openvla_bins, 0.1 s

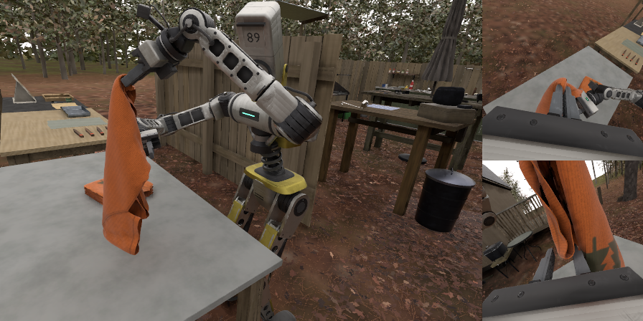R -274 -13 740, 38 47 -80, -92 25 -29, 32. L -264 -189 624, -83 43 35, 22 -33 92, 4. Base. Camera 1347, 6 -93 -35

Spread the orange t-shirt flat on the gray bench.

127 128 128 128 121 129 74 128 128 128 128 128 128 13 128 128 128
